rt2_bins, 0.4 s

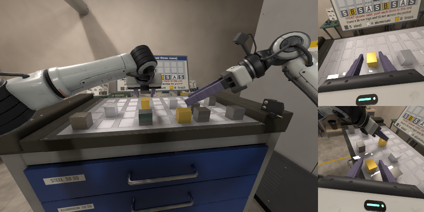R 547 -103 344, 31 76 -57, 93 -38 0, 60. L 696 89 325, 82 13 -56, 16 -99 0, 60. Base. Head 2 19. Camera 163 3 448, 95 3 -33, 3 -100 0

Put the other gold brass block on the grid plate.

0 128 128 128 128 128 128 135 145 131 98 128 128 126 135 128 128 128 128 128
